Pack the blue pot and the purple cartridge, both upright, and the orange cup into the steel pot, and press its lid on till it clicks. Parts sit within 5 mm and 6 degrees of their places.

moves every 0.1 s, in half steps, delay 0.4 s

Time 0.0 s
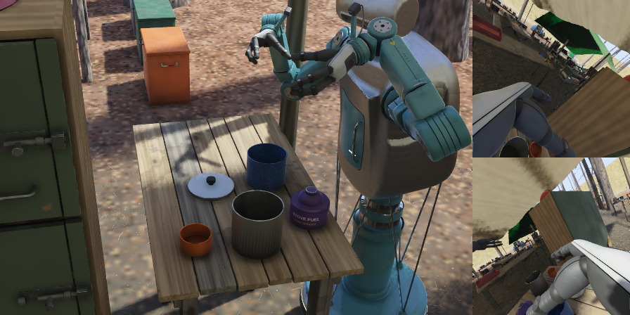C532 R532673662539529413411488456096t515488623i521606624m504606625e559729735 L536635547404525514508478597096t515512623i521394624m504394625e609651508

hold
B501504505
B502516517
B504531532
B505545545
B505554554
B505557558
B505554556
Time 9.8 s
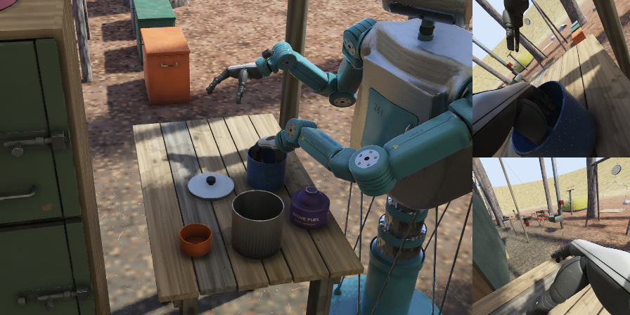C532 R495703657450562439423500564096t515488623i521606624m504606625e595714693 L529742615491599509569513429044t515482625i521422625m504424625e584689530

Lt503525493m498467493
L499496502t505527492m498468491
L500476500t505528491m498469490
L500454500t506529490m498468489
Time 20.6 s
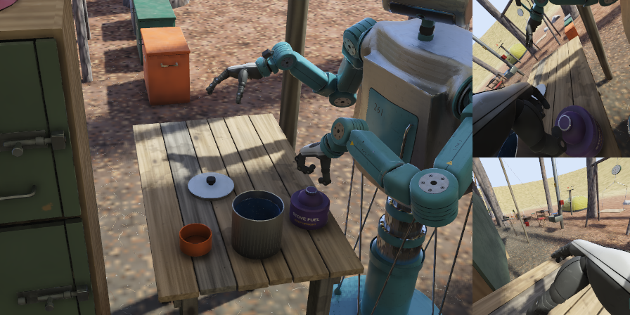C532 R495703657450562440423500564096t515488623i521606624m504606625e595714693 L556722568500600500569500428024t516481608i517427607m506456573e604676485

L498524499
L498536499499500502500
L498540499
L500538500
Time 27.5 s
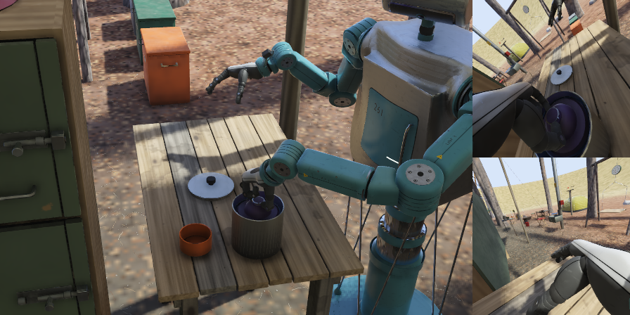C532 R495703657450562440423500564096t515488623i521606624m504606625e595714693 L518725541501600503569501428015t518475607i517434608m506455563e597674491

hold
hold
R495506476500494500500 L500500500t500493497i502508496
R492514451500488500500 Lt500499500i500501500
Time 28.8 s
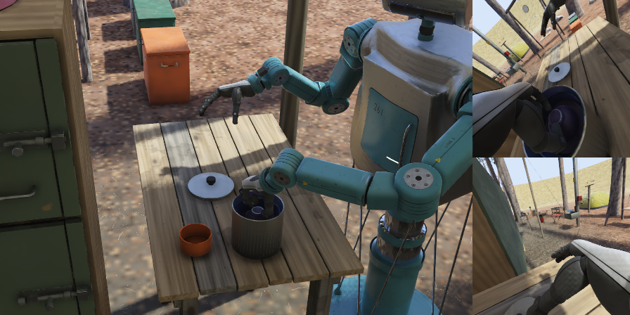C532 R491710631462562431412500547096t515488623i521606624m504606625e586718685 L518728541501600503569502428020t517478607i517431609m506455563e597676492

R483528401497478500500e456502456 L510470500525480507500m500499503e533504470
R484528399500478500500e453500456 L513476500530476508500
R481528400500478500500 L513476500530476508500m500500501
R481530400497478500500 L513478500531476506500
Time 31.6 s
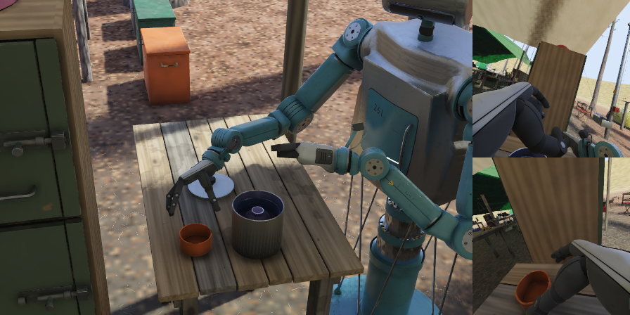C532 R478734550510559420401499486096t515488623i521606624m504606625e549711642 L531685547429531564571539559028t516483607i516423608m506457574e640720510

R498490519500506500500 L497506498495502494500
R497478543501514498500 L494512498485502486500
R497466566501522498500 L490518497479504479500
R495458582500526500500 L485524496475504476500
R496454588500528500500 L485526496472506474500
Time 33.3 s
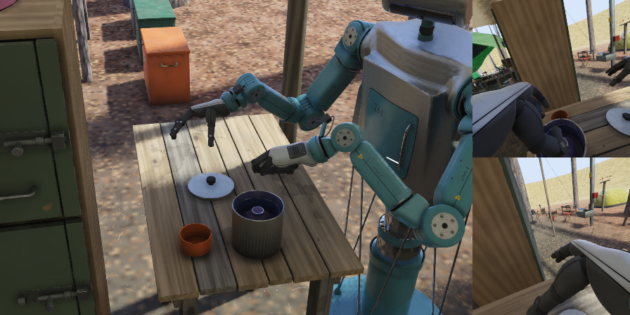C532 R474708600466561428409500542096t515488623i521606624m504606625e562719661 L524702544465587535591523535028t516483607i516423608m506457574e614703498

L484526498474504475500
R500500500 L487522497479504479500
L491516498484504485500
hold
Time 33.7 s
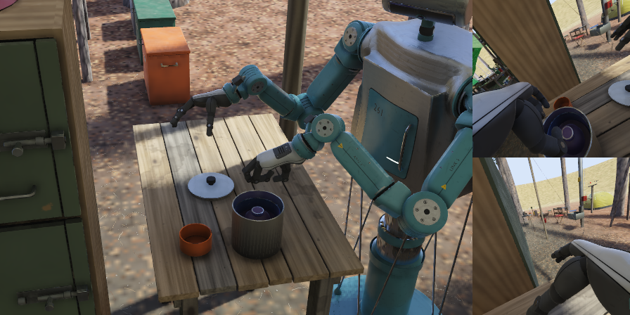C532 R473704607461562432413499549096t515488623i521606624m504606625e562719662 L521709543484597517595511528028t516483607i516423608m506457574e604696499

hold
L500500500
hold
L500504500
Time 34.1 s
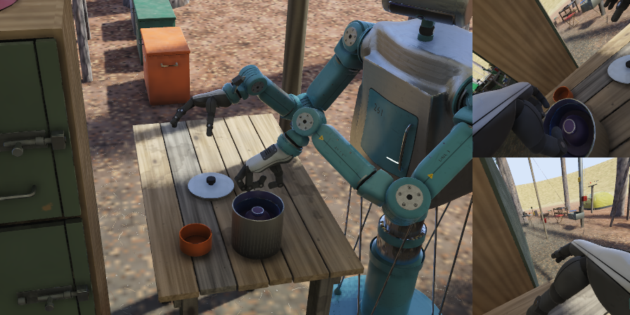C532 R473704607461562432413499549096t515488623i521606624m504606625e562719662 L519714542499600502597500524028t516483607i516423608m506457574e596691503

L500520500
L500538500
L500556500498498499500
L500564500
L499554502
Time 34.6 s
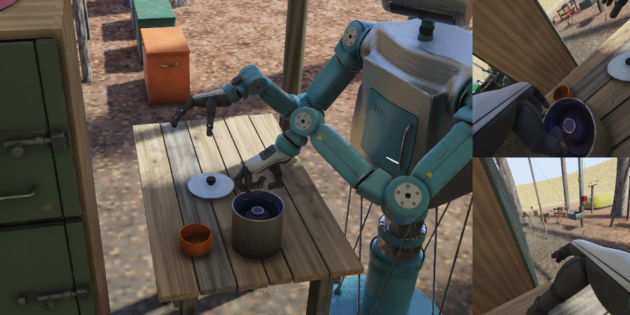C532 R473704607461562431413499549096t515488623i521606624m504606625e562719662 L519714542500600501597500524028t516483607i516423608m506457574e596691503

L500540500
L500530500
L500526500
L500516500
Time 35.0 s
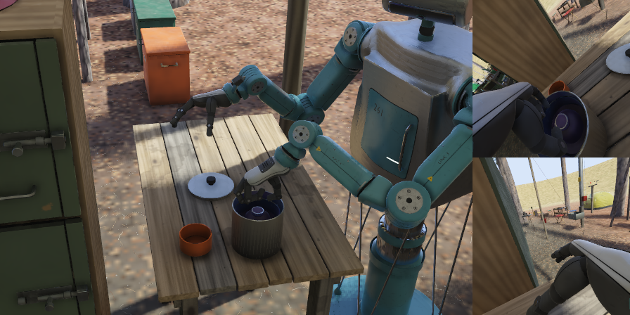C532 R473704607461562431413499549096t515488623i521606624m504606625e562719662 L519725541501600500597499525028t516483607i516423608m506457574e599696505

hold
hold
hold
Lt500497500i500503500
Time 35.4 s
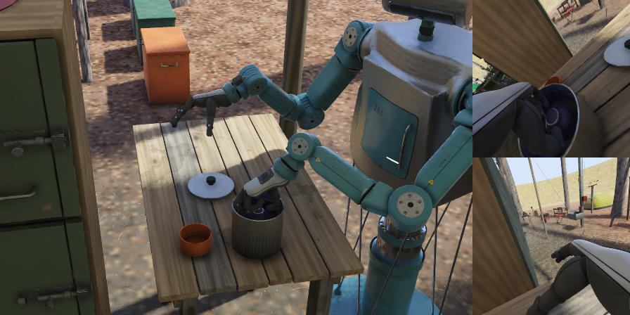C532 R473704606461562431413499549096t515488623i521606624m504606625e562719662 L519732542500600500597500525028t516483607i516423608m506457574e601699506

Lt501492500i501508500
Lt501488500i501512500
Lt500499499i500501499
Lt500499499i500502499m500500499
Lt500498499i500502499m500500498
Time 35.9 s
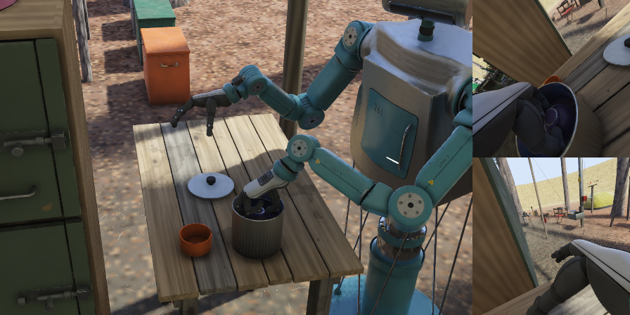C532 R473704607461562431413499549096t515488623i521606624m504606625e562719662 L519732542501600500597499525027t516482607i516424608m506457574e601699506

Lt501496499m500500497
Lt501495499i501505499m500500497
Lt501494499i501505499
Lt501493499i501506499m500500498
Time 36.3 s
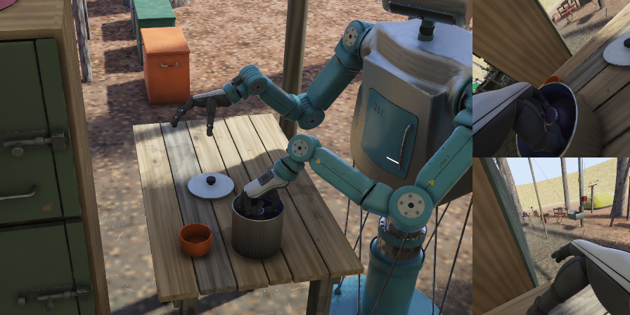C532 R473704607461562431413499549096t515488623i521606624m504606625e562719662 L519732542500600500597500525019t516477606i517430607m506457574e601699506

hold
Lt501492498i501507498
Lt501491498i501508498m500500499
L498502499
L498500499t501490497i501509497
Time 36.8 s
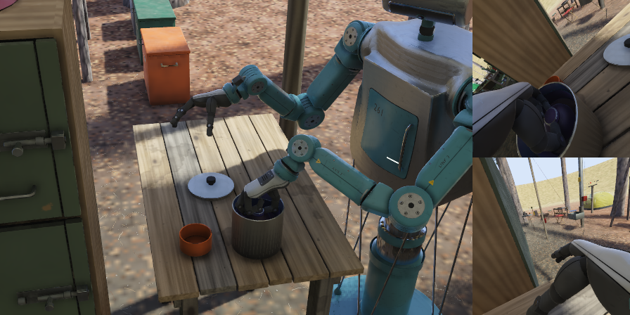C532 R473704607461562431413499549096t515488623i521606624m504606625e562719662 L519732542500600500597500525016t517475606i518433607m506456569e601699505

hold
L500500500t502488496i502510496m500500499
L500498500
Lt501487495i502512495
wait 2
Lt502485494i503513494m500499499
hold
L500498497t502484494i503514494m500500498
Li502515493
L501498496
L501500496t501483492i501516492
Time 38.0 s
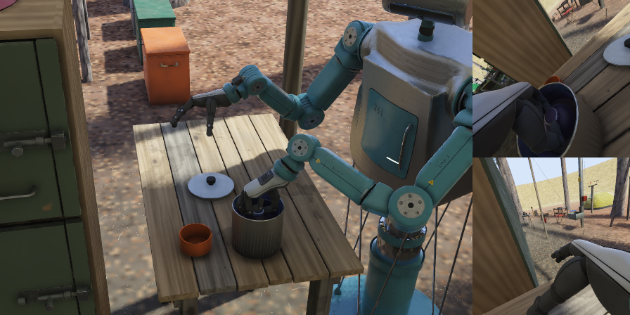C532 R473704606461562431413499549096t515488623i521606624m504606625e562719662 L519732542500600500597500525015t517474607i518433607m506456567e601699505

hold
Lt502482492i503517492m500499499
hold
Lt502481491i503518491
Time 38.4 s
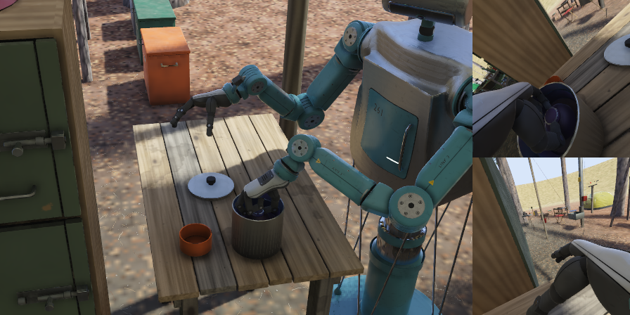C532 R473704607461562431413499549096t515488623i521606624m504606625e562719662 L519732541500600500597500525015t517474607i518432608m506456565e601699505

Lt501485494i502514494
Lt500495498i501505498
Lt500501500i501500500
Lt500502500i500499500
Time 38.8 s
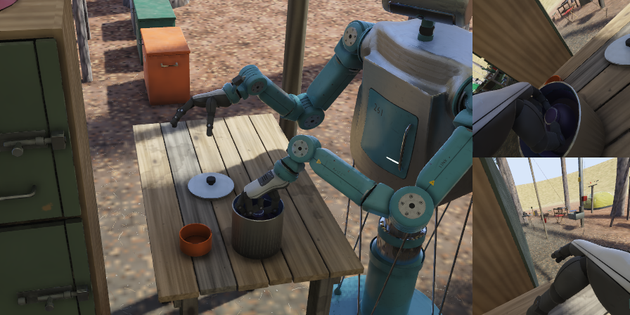C532 R473704606461562431413499549096t515488623i521606624m504606625e562719662 L519732541500600500597500525015t517474607i518432608m506455565e601699505

Lt500502500i500498500
Lt500503500i500498500
Lt499506501i499494500m500501502
Lt499506500i499493500m500501505
Li499495500m500500506
Lm500500506
Lm500500505
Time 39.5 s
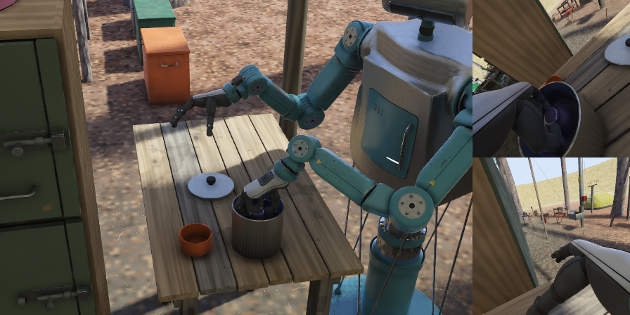C532 R473704606461562431413499549096t515488623i521606624m504606625e562719662 L519732541500600500597500525019t517477607i517430608m506455564e601699505

hold
L500498500
L500486500
L500468500e492484491
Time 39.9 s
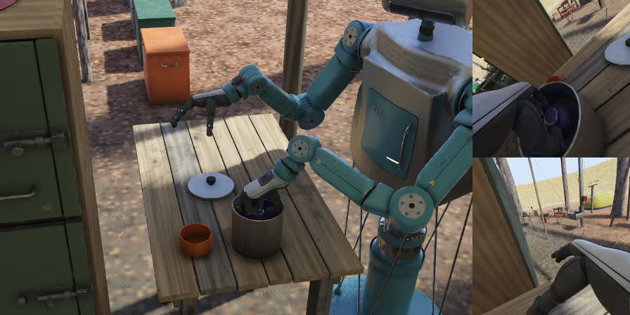C532 R473704606461562431413499549096t515488623i521606624m504606625e562719662 L519732541500600500597500525028t516483607i516424608m506456571e601699505

L500448500
L500436500
L500440500
L500452500
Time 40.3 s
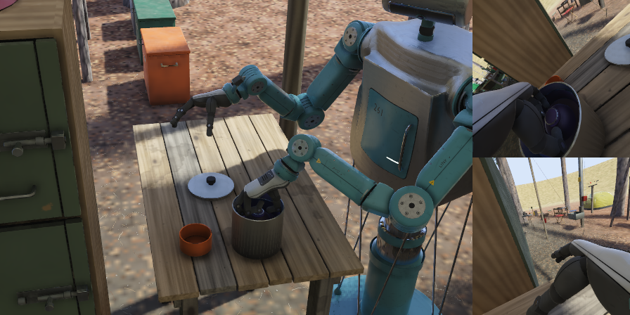C532 R473704606461562431413499549096t515488623i521606624m504606625e562719662 L519731541500600500597500525028t516483607i516423608m506456574e601698505

L500472500
hold
hold
hold
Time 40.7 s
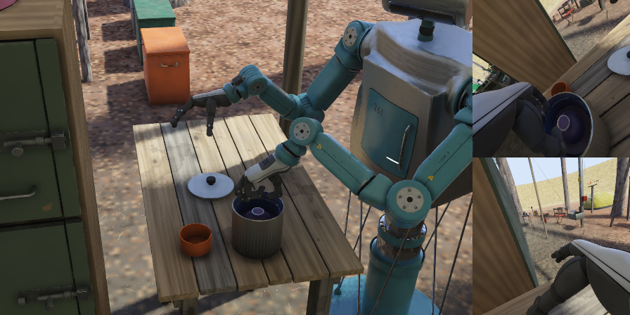C532 R473704607461562431413499549096t515488623i521606624m504606625e562719662 L519718541500600500597500525028t516483607i516423608m506456574e597693503

hold
R501510478498494499500 L503492500507500508500
R503524457498486499500 L507484500515498514500
R506536434500478500500 L513476500521496521500
R505542421499474502500e494498488 L513472503525496524500
